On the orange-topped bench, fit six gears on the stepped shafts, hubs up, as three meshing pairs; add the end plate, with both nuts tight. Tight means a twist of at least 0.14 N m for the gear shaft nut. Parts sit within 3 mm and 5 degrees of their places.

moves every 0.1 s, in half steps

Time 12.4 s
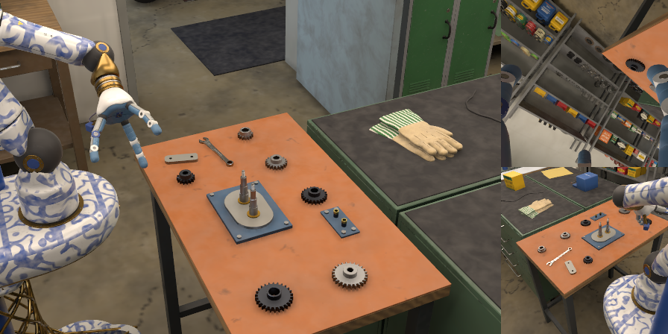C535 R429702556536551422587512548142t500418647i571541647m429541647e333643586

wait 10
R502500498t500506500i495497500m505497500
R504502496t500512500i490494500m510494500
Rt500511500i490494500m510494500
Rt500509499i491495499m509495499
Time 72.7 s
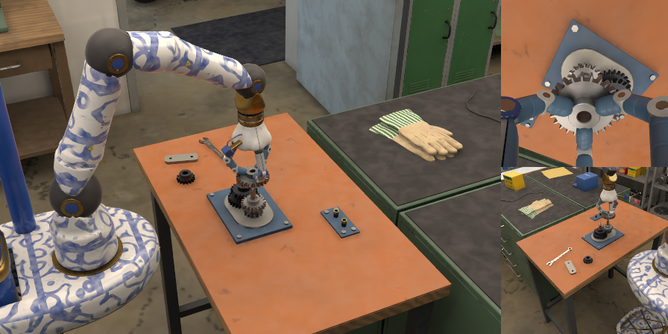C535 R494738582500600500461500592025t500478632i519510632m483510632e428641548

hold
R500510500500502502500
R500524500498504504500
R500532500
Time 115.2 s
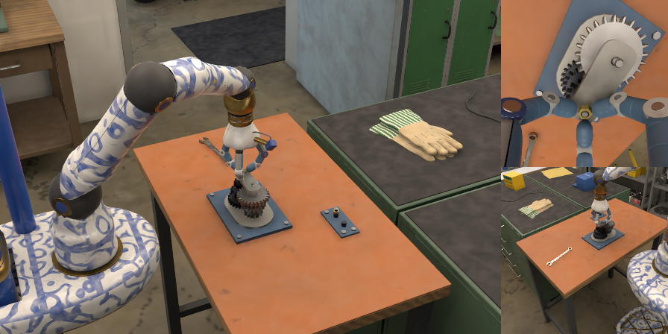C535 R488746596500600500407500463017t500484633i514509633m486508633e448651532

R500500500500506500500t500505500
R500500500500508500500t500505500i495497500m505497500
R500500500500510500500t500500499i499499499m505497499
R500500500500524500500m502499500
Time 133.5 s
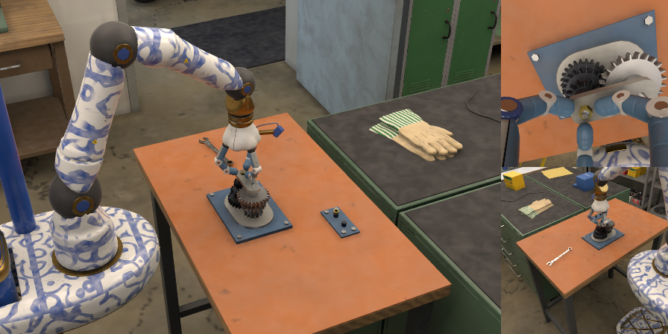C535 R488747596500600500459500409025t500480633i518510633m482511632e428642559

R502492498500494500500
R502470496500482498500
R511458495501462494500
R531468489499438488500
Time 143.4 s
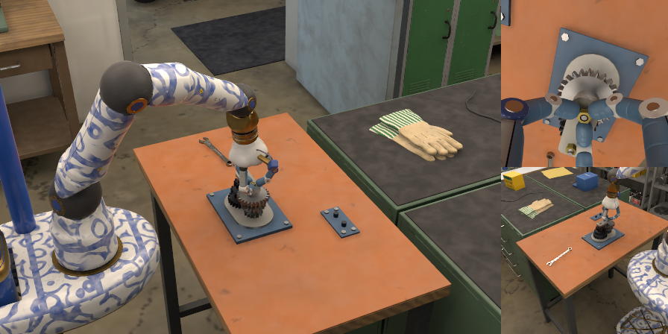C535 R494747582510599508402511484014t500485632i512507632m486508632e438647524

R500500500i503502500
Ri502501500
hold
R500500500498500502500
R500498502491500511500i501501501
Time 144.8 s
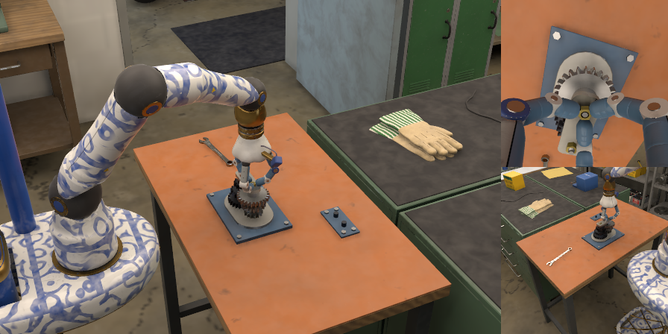C535 R494746582500600500401500485012t500486633i513507633m488507633e444650527

R500500500500510500500t500499500i500501500m505497500
R500500500500524500500i501501500m505497500
R500500500500544500500t500503498i496498498m502499498
R500500500500572500500t500506497i493496496m504497496
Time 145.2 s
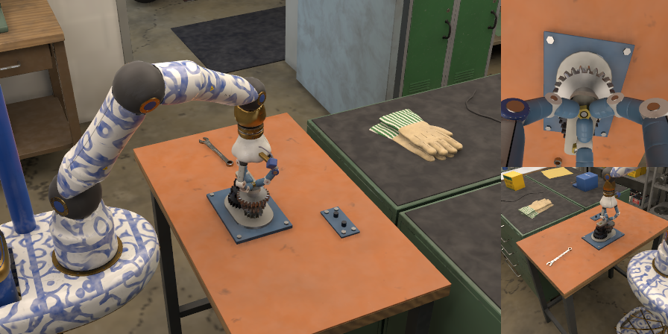C535 R493746582500600500400500503011t500485633i513507633m491506634e443649529

R500500498502598500500t500507496i491495494m505496494
R500500498502612500500i492495494m506496494
R500500500500614500500t500507496i492495494m508496494
R498498500500614500500i493495495
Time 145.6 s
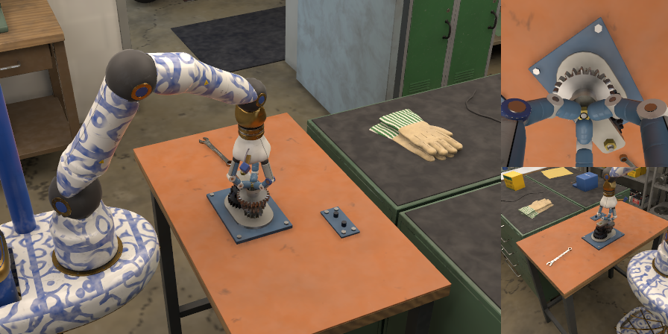C535 R494746582500600500430500572008t500487632i510506632m490505632e439645535

R498498498500614500500
R498498498500612500500e488494519
R498500500500614500500
R498500500500614500500
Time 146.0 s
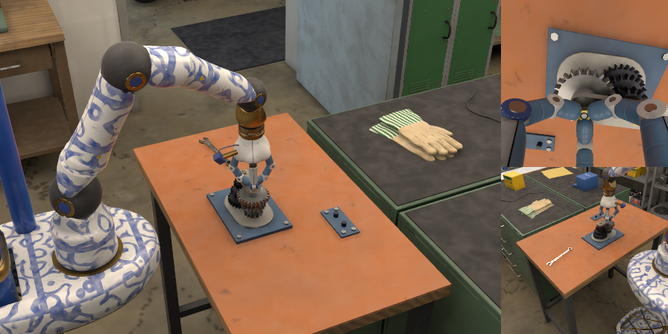C535 R494746582500600500507500600008t500487632i510506632m490506632e436644540

R498498500500614500500
R498498500500614500500
R496500500500614500500
R496500500502612500500
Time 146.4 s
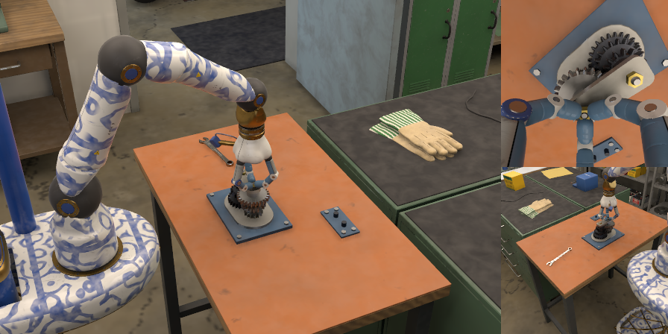C535 R494746582500600500579500562008t500488632i510507632m490506632e434643544

R496500500502612500500i493494495m508494494
R498498500500614500500
R498498500500614500500
R498500500500614500500
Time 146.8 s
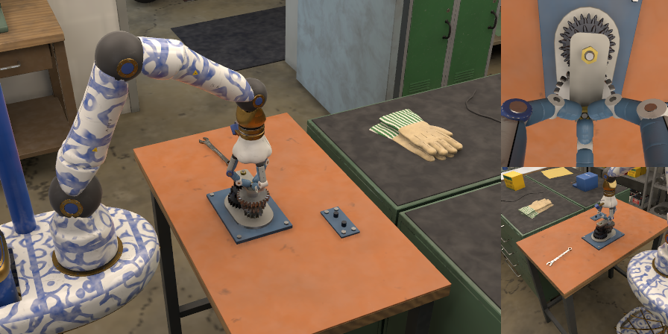C535 R494746581500600500599500484008t500488632i511507633m490506632e432642548

R498500500500614500500
R498500502500614500500
R498500502500612500500e497498506
R498500500500614500500
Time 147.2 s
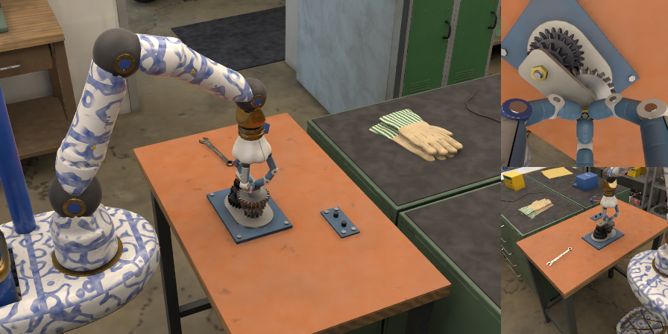C535 R494746581500600500554500416008t500488632i511506633m491506632e431642550

R498500500500614500500
R500500500500614500500
R500500500500606500500
R500498500500568500500
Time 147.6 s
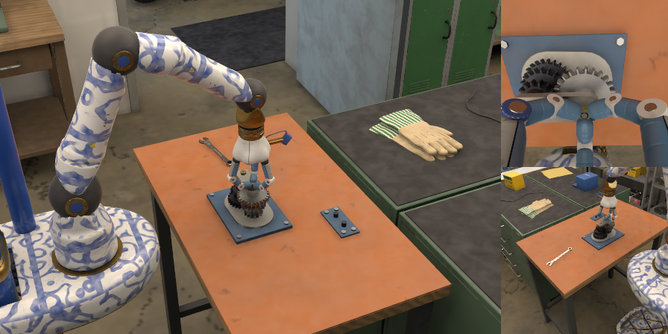C535 R493747581499600500476500403008t500488633i511506633m491506632e430642552

hold
Rt500505497i493495494m505495495
Rt500504498i494496496m504496496
Rt500503498i496497497m503497497
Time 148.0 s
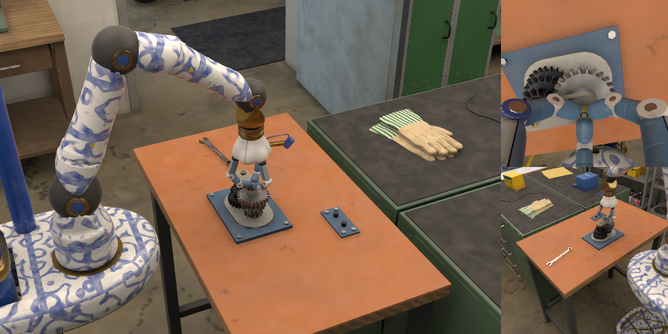C535 R494746581499600500466500406008t500487633i511506632m490505632e430642553

R500500500500498500500t500501499i499499499m502499499
R500500500500494500500t500500499i501500500m500501500
R500500500500492500500t500499500i501501500m499501500
R500500500500490500500t500498500i502501500m499501500
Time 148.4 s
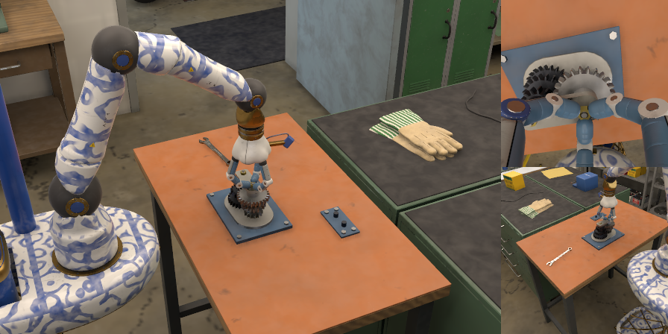C535 R494746581499600500469500405011t500486633i512507633m489506633e430642553

R500500500500476500500t500498500i502501500m498501500
R500500500500456500500t500496500i504502500m497502500
R500500500500426500500t500497500i503501500m496502500
R500500500500402500500
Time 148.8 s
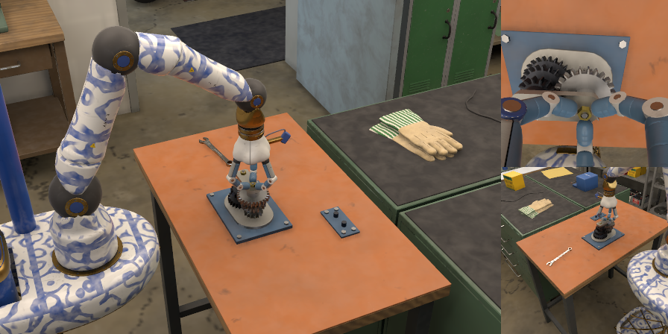C535 R494747581499600500501500400018t500482633i516508633m487508633e430642552

R500500500500390500500
R500498500500386500500i500501500
R500498500500386500500
R500500502500386500500e508502483
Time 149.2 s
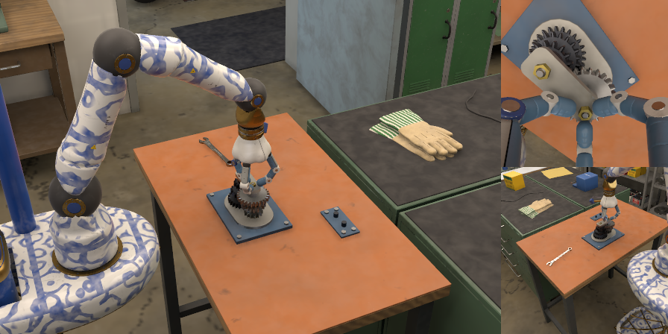C535 R494746582500600500574500432020t500482633i516509633m485509633e431642550

R500500500500386500500
R500500500500386500500
R500500500500386500500
R500500500500386500500
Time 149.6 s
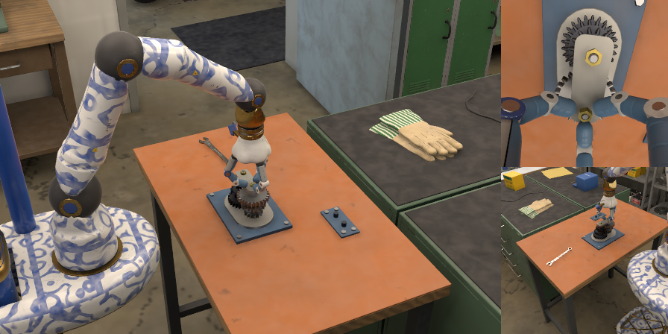C535 R493746582500600500600500509020t500482633i516509633m485509633e433642546

R500500500500386500500
R500500500500386500500
R500500500498386500500e512506479
R500498500498388500500
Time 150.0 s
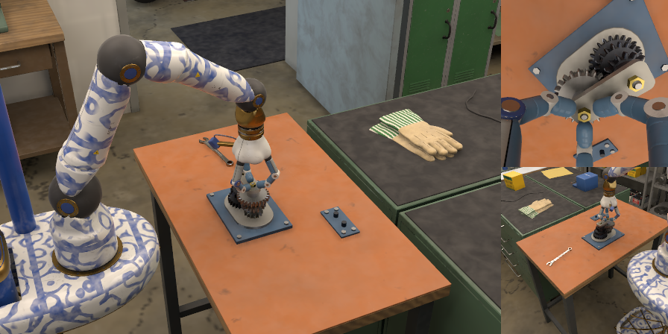C535 R493747582500600500560500580020t500482633i516509633m485509633e435643543

R500498500500386500500
R500500500500386500500
R500502500500386500500
R500500500500386500500
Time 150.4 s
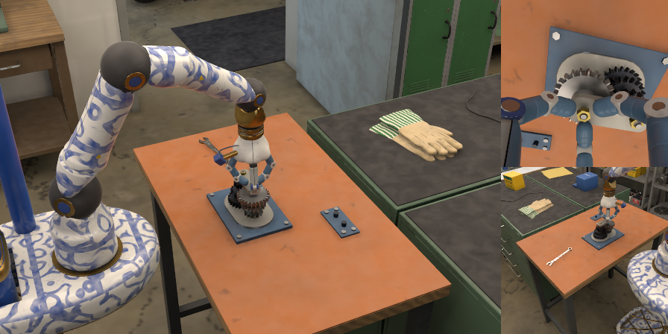C535 R494746582500600500481500598020t500482633i516509633m485509633e437644539

R500498500500386500500e517510471
R500500500498388500500
R500500500498388500500
R500500502500386500500
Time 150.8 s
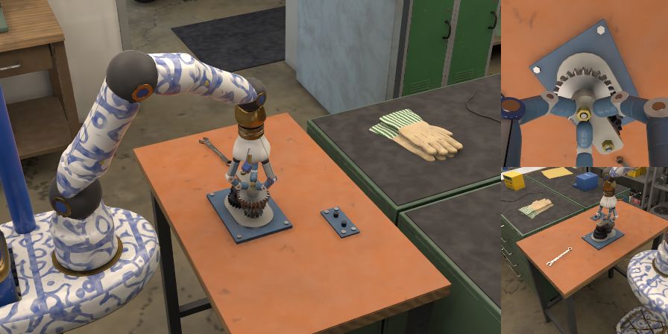C535 R494746582500600500415500552020t500482633i516509633m485509633e440646533

R500500500500386500500e524520462
R500500498500394500500
R500500500500432500500
hold
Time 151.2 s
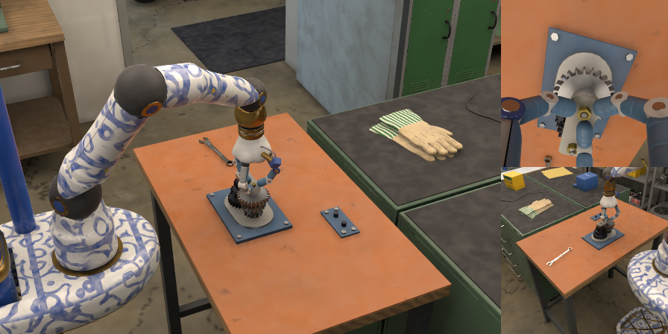C535 R494746582500600500401500484020t500482633i516509633m485509633e444650526

hold
hold
R498500500500504500500t500503500i497498500m503498500
R498500500500506500500t500506500i495497500m505497500
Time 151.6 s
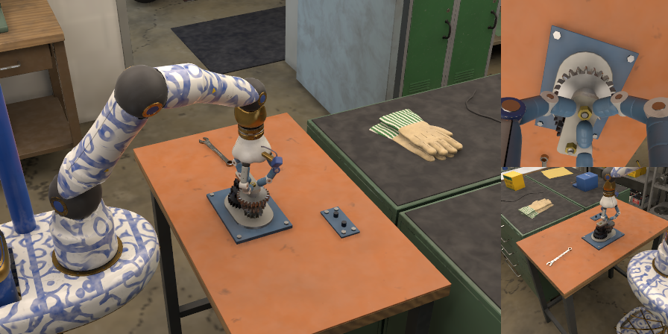C535 R493746582500600500401500484019t500482633i516509633m485509633e444650526

R500498500500508500500
R500498500500510500500t500505500i495497500m505497500
R500500500500524500500t500499499i499499499m505497499
R500500500500544500500t500501498i498499498m501499499
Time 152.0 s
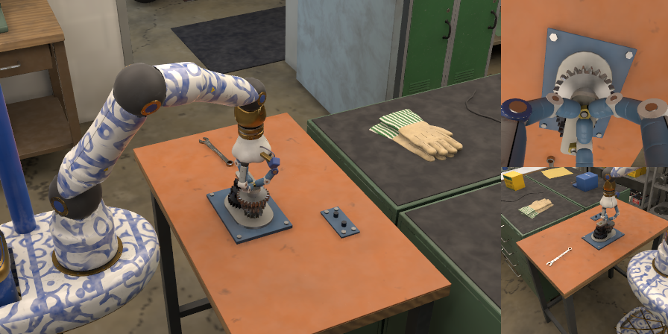C535 R493746582500600500400500494010t500486634i512507634m490506634e444649527

R500500500500574500500t500504497i495497496m503498497
R500500500500598500500t500507497i492496495m506497495
R500500500500610500500t500507496i491495494m508495494
R500498500500614500500t500507496
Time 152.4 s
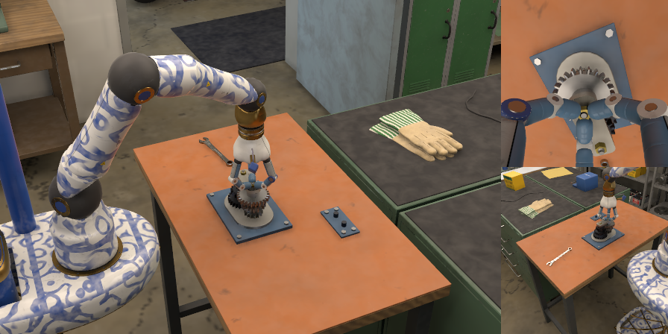C535 R494747582500600500417500556008t500487633i511506633m491505632e440646533

R498498500500614500500
R498498500500614500500
R498498500500614500500
R498500500500614500500
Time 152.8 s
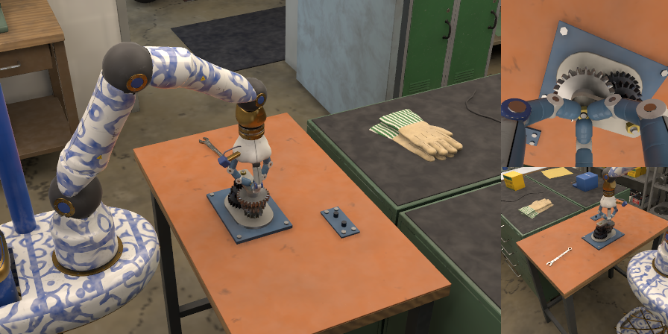C535 R494746582499600500486500599008t500487633i510506632m490505633e437644539

R498500500500614500500
R498498500500614500500
R496498500500614500500e491496513
R496500500500612498500
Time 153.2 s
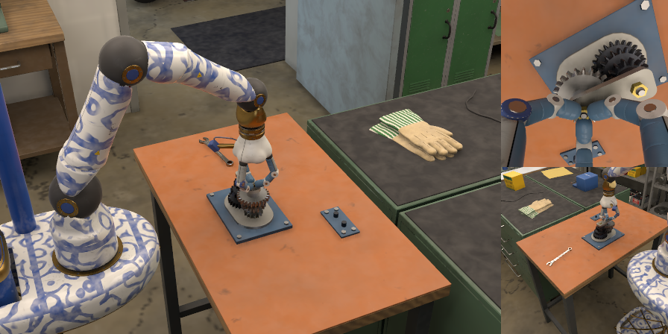C535 R494746582499600500564500577008t500487633i510506632m490505633e435643543

R496500500500612500500
R496500502500614500500
R498500502500614500500
R498500502500614500500i494494496m509495493
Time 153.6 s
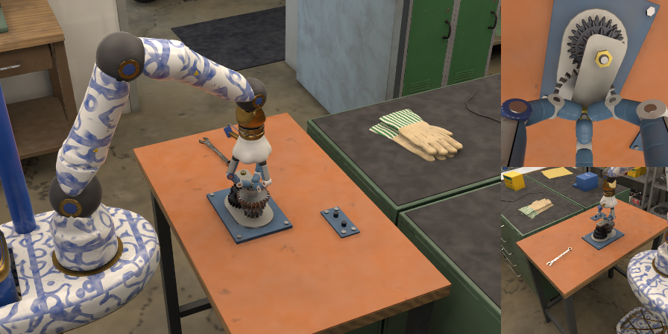C535 R494747582500600500600500505008t500488632i510507632m490506633e433642547

R498500502500614500500
R496500502500614500500
R498500502500614498500
R498500502500614498500
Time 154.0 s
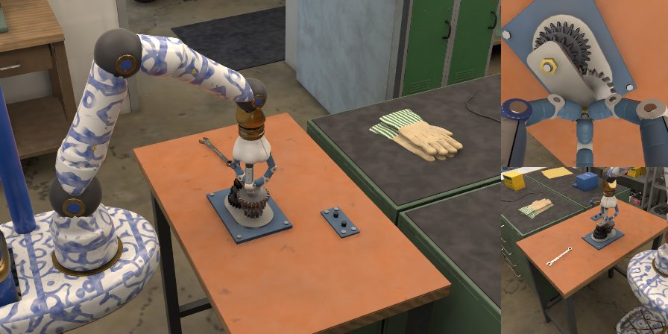C535 R494747582500600500570500429008t500488632i511507633m490506633e431642550

R498500502500614500500
R498500502502614500500
R498500500500612500500e497500506
R498498500500606500500
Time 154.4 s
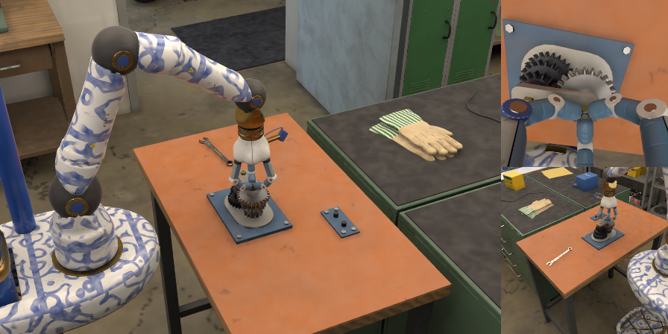C535 R494747582500600500495500400008t500488632i511506633m491506632e430642552

R500498500500568500500t500505497i492495494m508494493
hold
R500498500500504500500
hold
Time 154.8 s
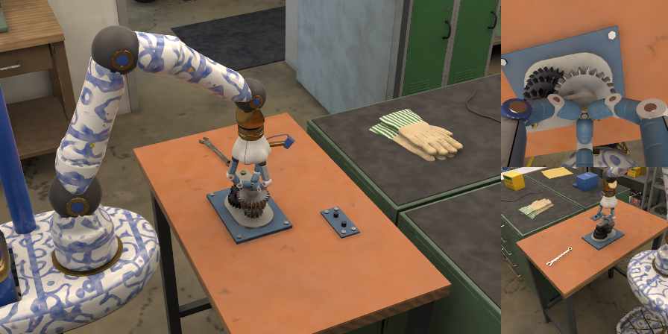C535 R494747582500600500465500406008t500488633i511506633m490506632e430642553

hold
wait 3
R498496502
hold
hold
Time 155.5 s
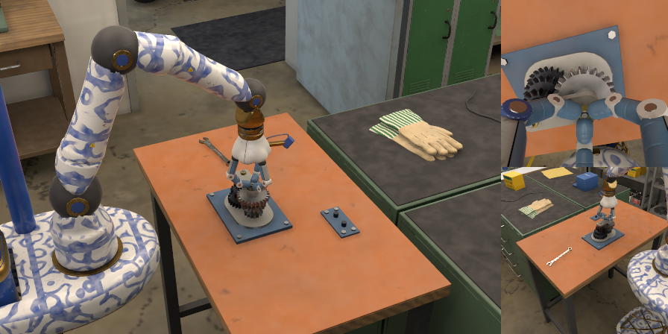C535 R493746582500600500465500406008t500488633i511506633m491505632e430642553

hold
R500498500500496500500t500504497i494496495m506496495
R498498500500494500500t500501499i498499498m502499498
R498498500500492500500t500499500i501500500m500501500
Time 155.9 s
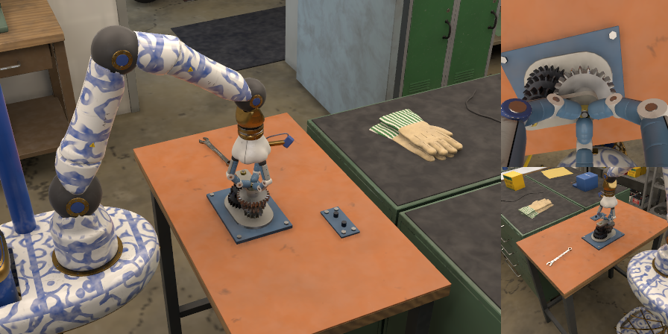C535 R493746582500600500468500405009t500487633i512507633m491505632e430641553

R498500500500490500500t500499500i501500500m499501500
R500500500500476500500t500498500i501501500m498501501
R500500500500456500500t500497500i502501500m497502501
R500500500498426500500t500495499i504502499m495503500
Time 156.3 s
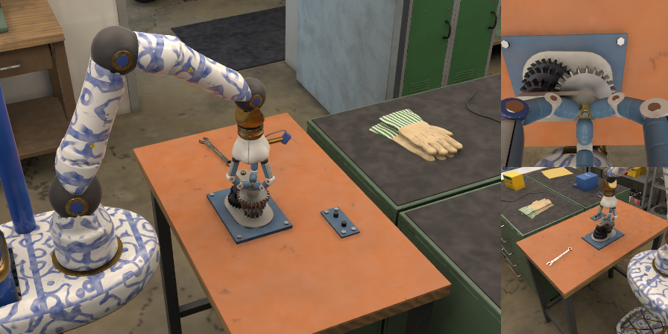C535 R493746582500600500492500400014t500484633i514508633m489507633e430641552

R500500500498402500500t500497500i503501499
R500498500500390500500
R500498500500386500500
R500500500500386500500i499500500
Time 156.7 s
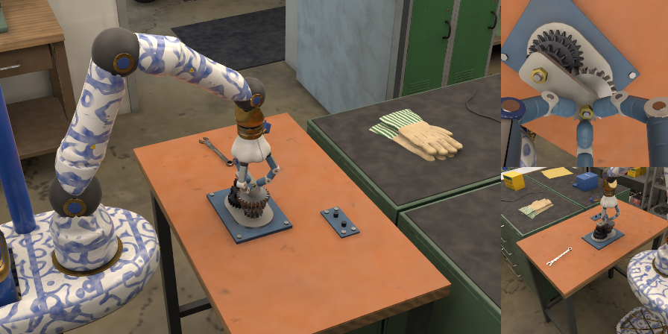C535 R493746582500600500566500425020t500482633i516509633m485509632e431642550

R500500500500386500500
R500500500500386500500e510504481
R500500500500386500500
R502500500500386500500
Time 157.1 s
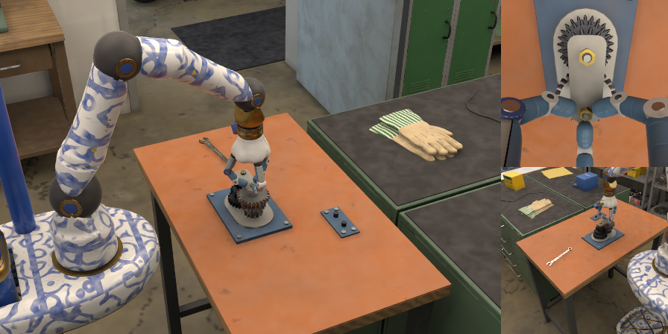C535 R493746582500600500600500499020t500482633i515509633m485509632e432642547

R500500500498386500500
R500500500498386500500
R500500500500388502500
R500500500500388502500
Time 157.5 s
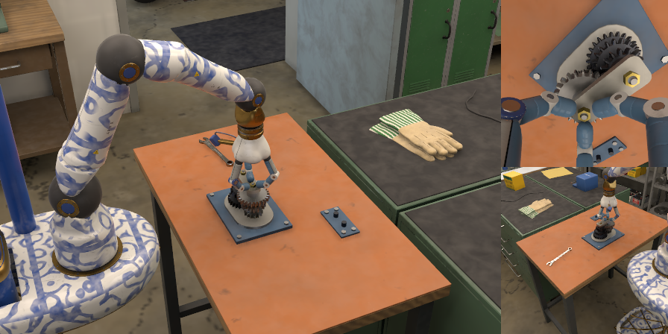C535 R493746582500600500569500573020t500482633i515509633m485509632e434643544

R500500500500386500500
R500500500500386500500e512504477
R500500500498386500500
R502500500498386500500
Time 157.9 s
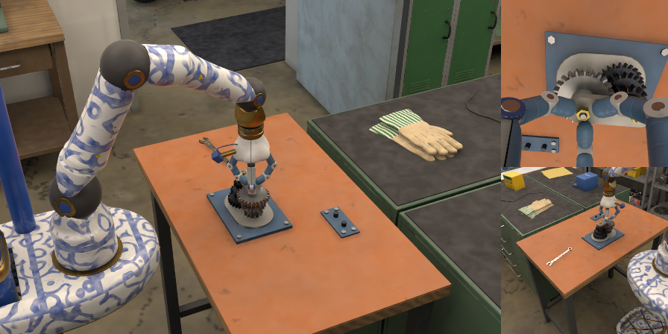C535 R493746582500600500492500600020t500482633i515509633m485509632e436644540

R500500502500386500500
R500498500500386500500
R498500500500386500500e515512469
R500500500500386500500
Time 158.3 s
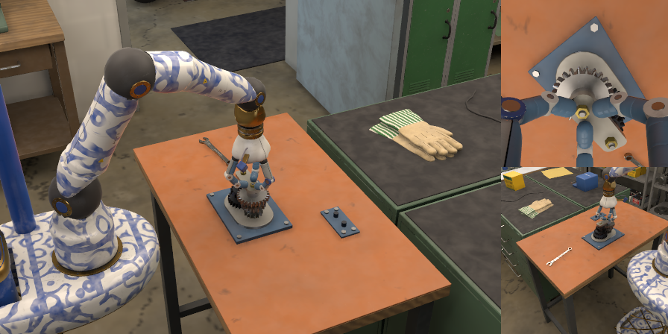C535 R493746582500600500420500561020t500482633i515509633m485509632e439645535

R500500500500388500500
R500500500500388500500
R500500500500394500500
R500500500500432500500
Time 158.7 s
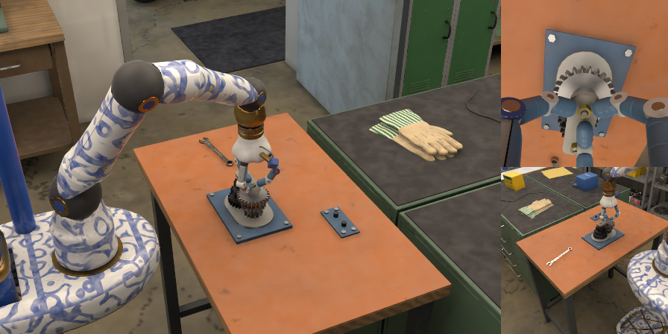C535 R493746582500600500401500488020t500482633i515509633m485509632e443649528

R500500500500474500500
hold
hold
hold
hold
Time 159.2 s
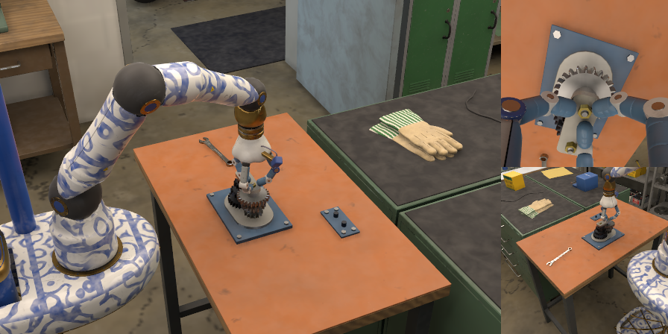C535 R493746582500600500401500483020t500482633i515509633m485509632e444649528

R500500500500504500500t500505500i496497500m504498501
R500500500500506500500
R500500500500506500500t500505500i496497500m504497500
R500500500500510500500t500505500i499500500m505497500
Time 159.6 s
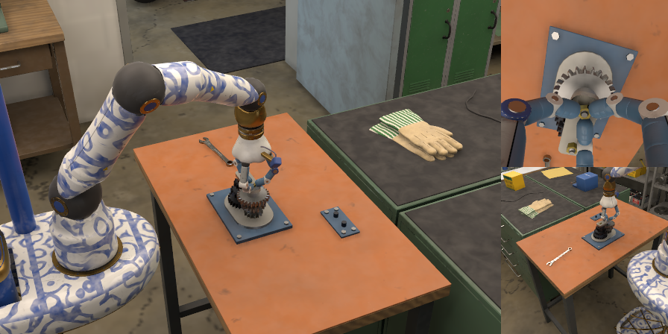C535 R494746582500600500401500487011t500486633i512507633m489507633e443649528

R500500500500524500500t500500499m505497500
R500500500500544500500m502499500
R498500500500574500500t500503497i495497497m502498497
R500500498500600500500t500506497i492496495m505497495
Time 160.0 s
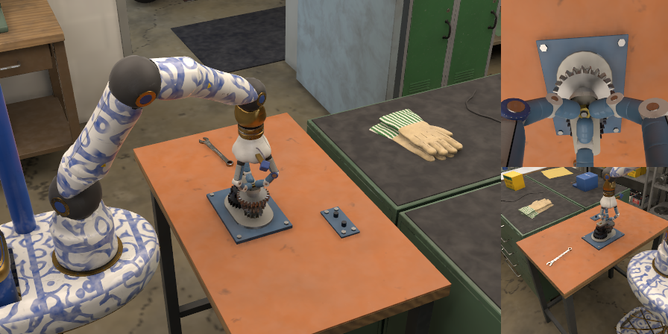C535 R493746582500600500404500528009t500486633i512506633m491506633e441647531

R500500500500612500500t500508496i491495494m507495494
R498500500500614500500
R498500500500614500500e486490523
R498500500500612500500m508496494
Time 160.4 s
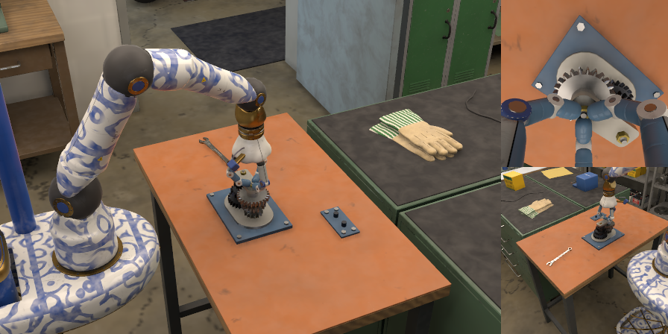C535 R494746582500600500456500590008t500487633i510507632m490505632e438645537

R498500500500614500500i494495496
R498500500500614500500
R498500500500614500500
R498500500500614500500
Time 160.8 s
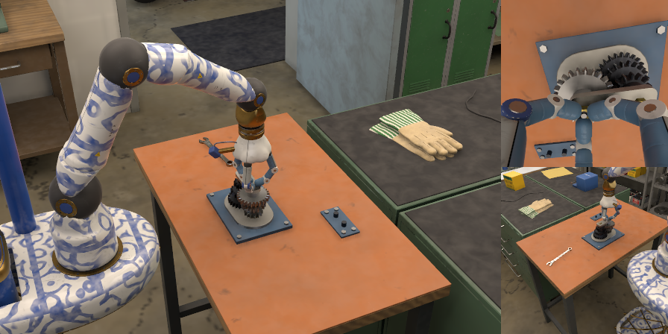C535 R494746582500600500537500593008t500488633i510507632m490505633e435643542

R496500500500614500500
R496500500500614498500i495494495m509496493
R496500500500612500500
R498500500502612500500
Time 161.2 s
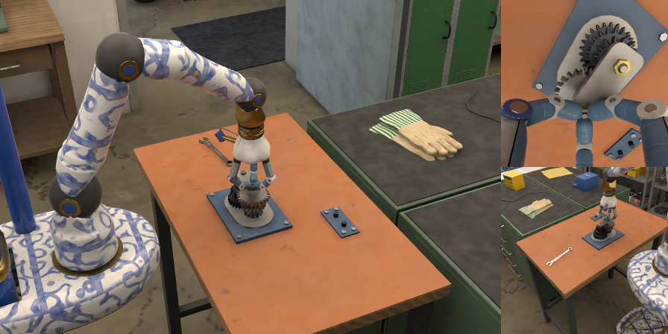C535 R494746582500600500590500544008t500488632i510507632m490506633e433642546

R498500500502614500500
R498500500500614500500
R498500502500614500500e495498508
R498500502500614500500
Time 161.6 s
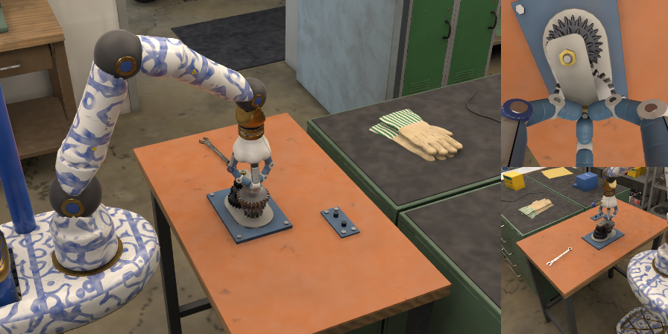C535 R494746582500600500589500454008t500489632i510507632m490506632e432642548

R498500500500614500500
R498500500500614500500
R498500500500614500500
R498500500500614500500
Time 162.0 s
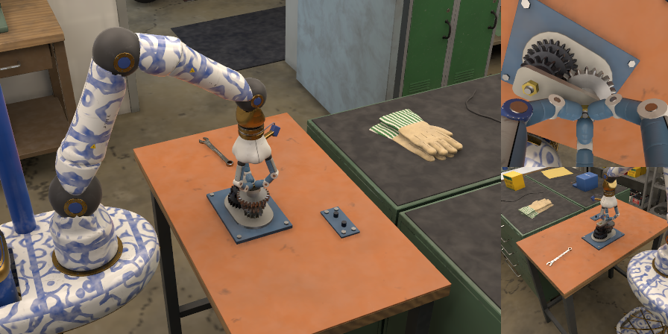C535 R494746582499600500525500403008t500488632i511507632m490506632e431642551

R498500500500612498500
R498500500500606498500
R498500500500568500500
hold
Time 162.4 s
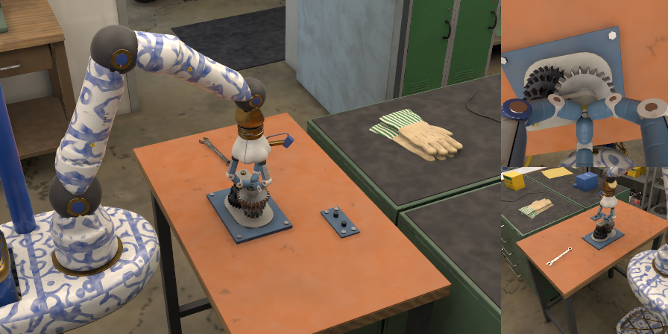C535 R494746582500600500465500406008t500488632i511506632m491505632e429642553

R498500500500504500500
hold
hold
R498500500500496500500t500504498i495495497m506497496
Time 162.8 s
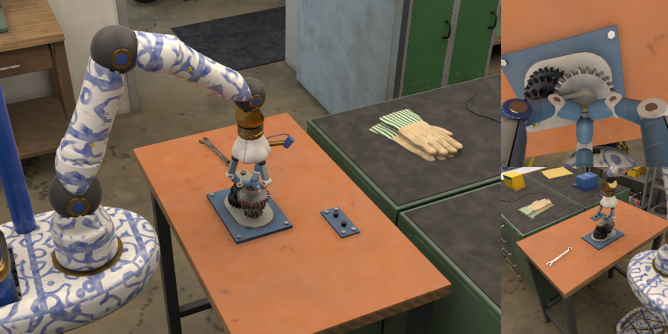C535 R493746582500600500464500407008t500488633i511506632m491505632e429641553

R498500500500492500500t500501499i498498499m502499499
R498500500500490500500t500499500i501500500m499500500
R498500500500488500500t500499500i501501500m498501500
R500500500500476500500t500498500i502501500m497502500
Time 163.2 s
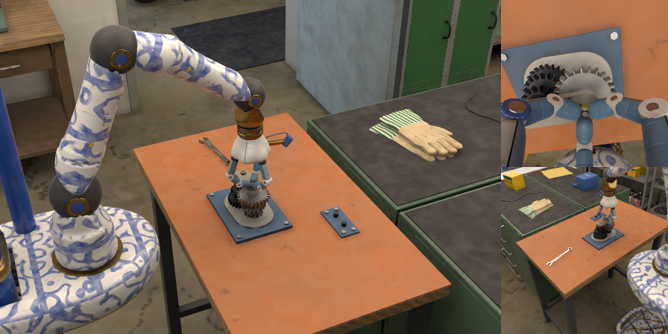C535 R493746582500600500472500404010t500487633i512507633m490506632e429641553

R500500500498456500500t500497500i502501500m497502500
R500502500498428500500t500495500i504502500m496502500
R500500500500404500500
R502500500500394500500t500498500
